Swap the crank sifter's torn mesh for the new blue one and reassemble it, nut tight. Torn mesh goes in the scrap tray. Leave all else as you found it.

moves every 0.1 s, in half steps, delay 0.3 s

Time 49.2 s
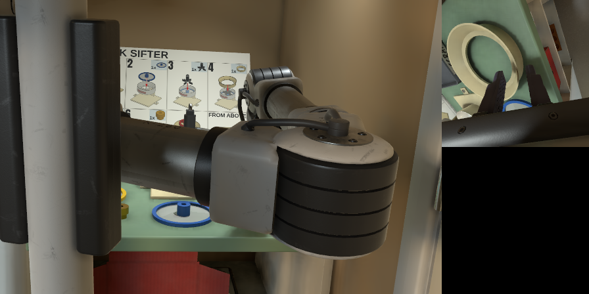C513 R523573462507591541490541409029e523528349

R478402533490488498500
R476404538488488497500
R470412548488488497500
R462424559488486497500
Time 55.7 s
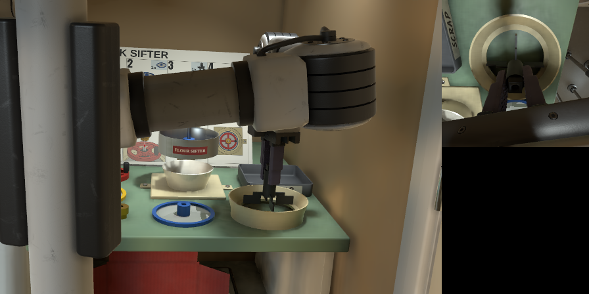C513 R526570481501600500535500406022e530513391

hold
hold
R500504500499500498520
hold
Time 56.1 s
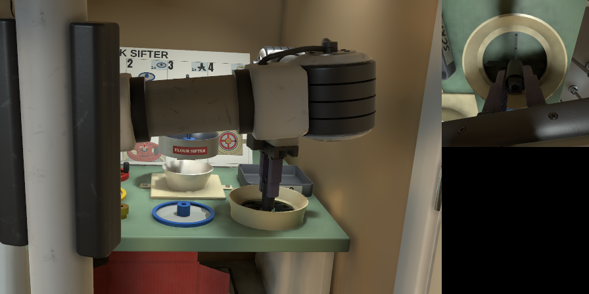C513 R526575481501600500535500406022e530516391

hold
R500504500500500500500
hold
hold
hold
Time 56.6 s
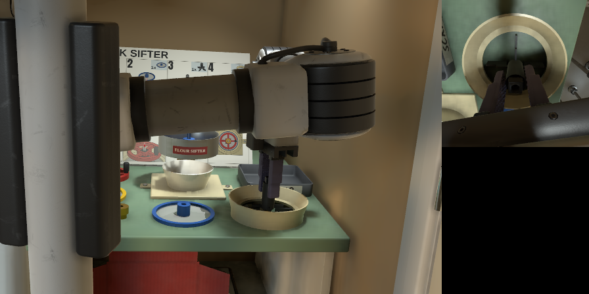C513 R526576481501600500535499406034e530516391

hold
R500468500
R498434501
R492408506
R486400513
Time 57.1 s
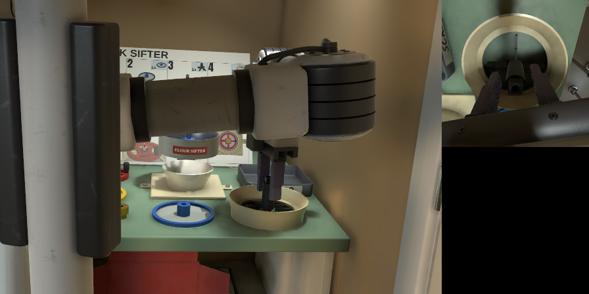C513 R526576481501600500535499406042e530516391

R480398519
R472400525
R462406532
R455414540
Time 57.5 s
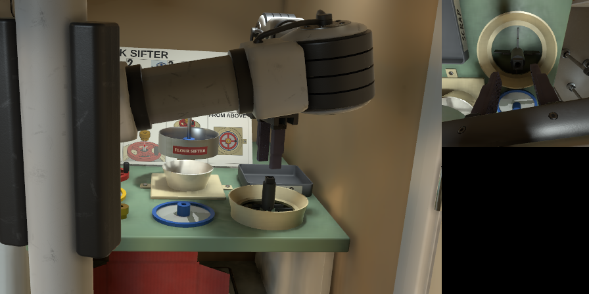C513 R524559482501600500535500406042e528507392

R444430549
R432448557
R425468565
R421486567
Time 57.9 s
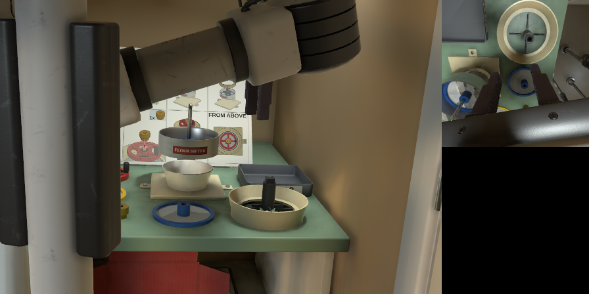C513 R517539489501600500535500406042e525497400

R420498568
R421506567
R432526557
R450552544
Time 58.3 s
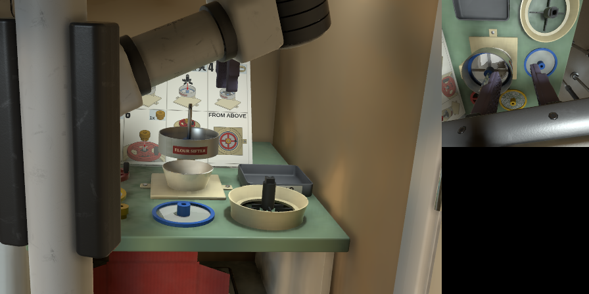C513 R502531502501600500535499406042e519492416

R474580524
R493596508
R502598499
R501586497
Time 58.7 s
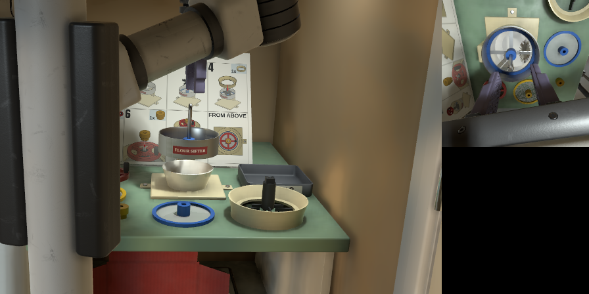C513 R487536514501600499535499406042e513494429

R499566498
R500544500
R500524500
hold
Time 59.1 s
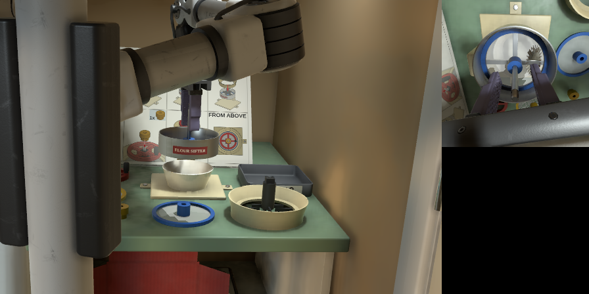C513 R487556515501600500535499406042e516503430

hold
hold
hold
R501498502
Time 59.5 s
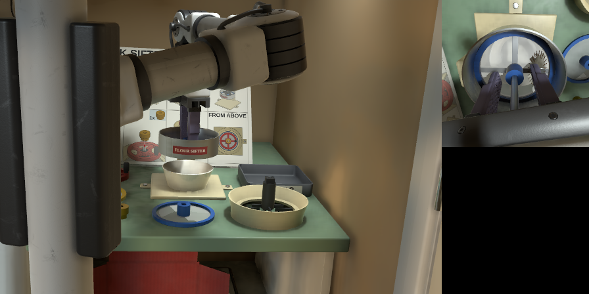C513 R486562515501600500535499406042e517506430

R501498502500500500460
R499498503500500500460
R498500501500500500460
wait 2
R500500500500500500471
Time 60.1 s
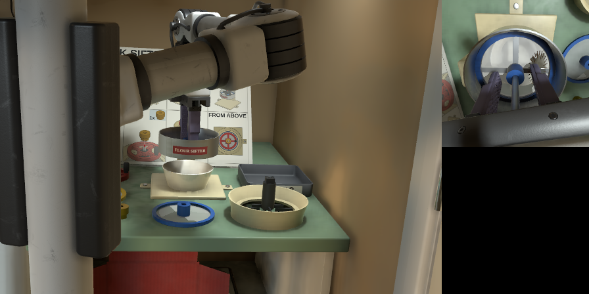C513 R487562515501600500535499406042e516506430

hold
hold
hold
hold
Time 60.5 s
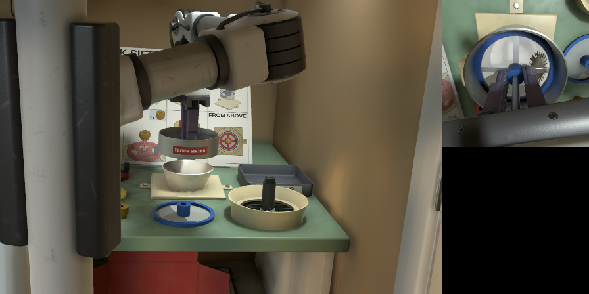C513 R486562515501600500535499406022e516506430

R500464500
R500428500
R500400500
R501392502
R504386503
R512392503
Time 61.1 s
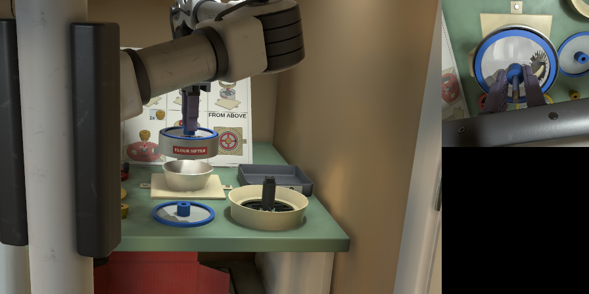C513 R486552515501600500535500406022e516503430

R545424509
R576466514
R593516517
R594552519
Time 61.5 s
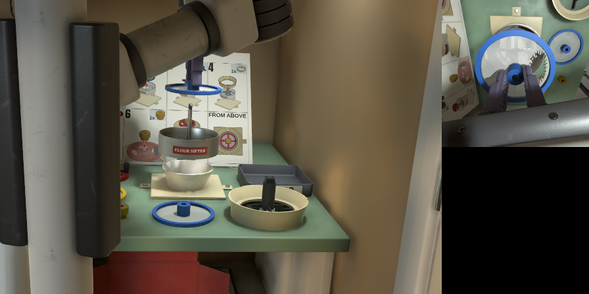C513 R488529515501600500535500407022e511493431

R587574518
R579580515
R574584515502500499500
R573586513
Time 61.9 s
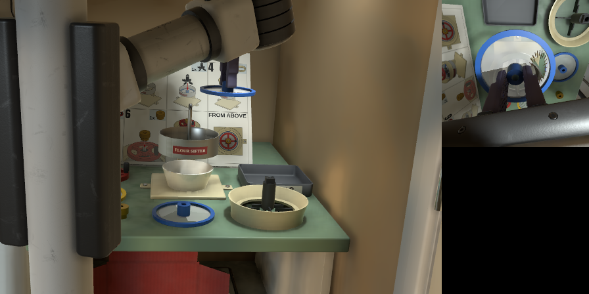C513 R507534519501600500535500406022e512495431

R573588513
R569586513
R550578511
R532566507
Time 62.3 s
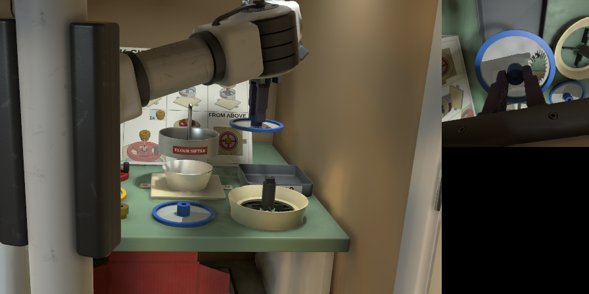C513 R523551522500600500535500406022e514505433

R514540502
hold
hold
hold
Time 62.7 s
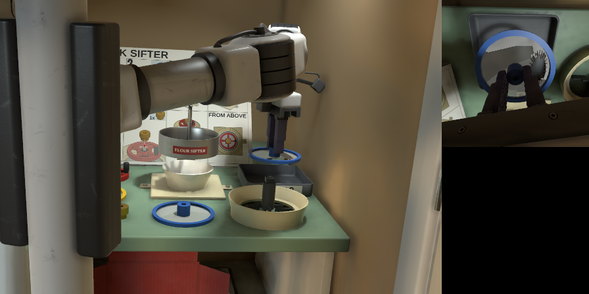C513 R533567524501600500535500406022e515514435

hold
hold
R501526502
R500552504502500499500
R500562504
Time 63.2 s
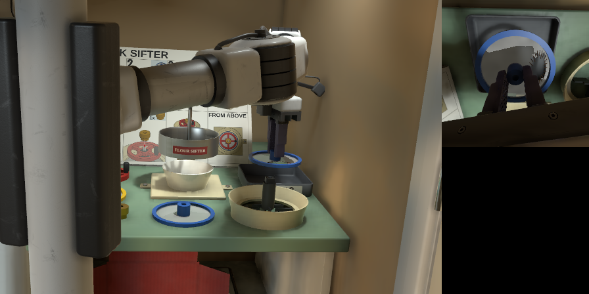C513 R533568524501600501535500406022e515515435

R501550502
R500538500
R499530498
R500516500
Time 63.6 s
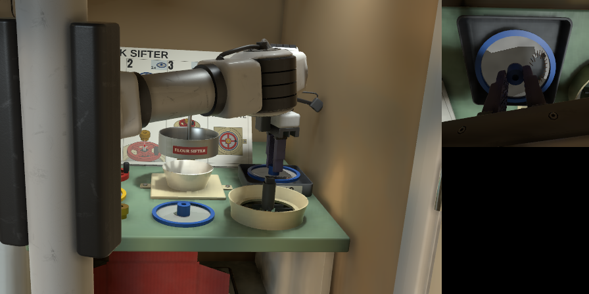C513 R533577525501600501535501406022e516519435

R500506500
hold
hold
R500504500500500500520
hold
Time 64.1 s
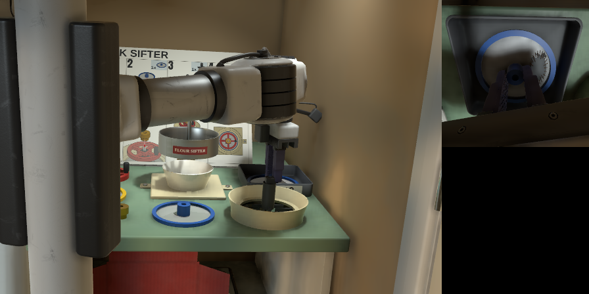C513 R533582525501600501535501406022e516522435

hold
hold
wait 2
R500500500
hold
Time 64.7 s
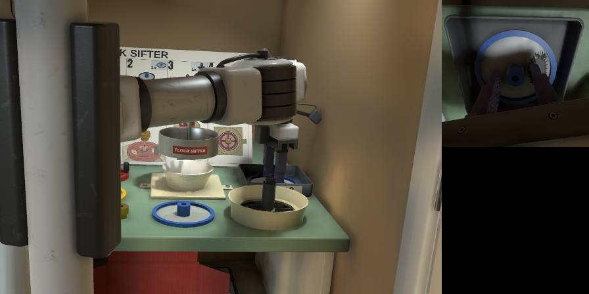C513 R533582525501600501535501406042e516522435

hold
R499468498
R496434495
R489410486
R477406476
R464412462
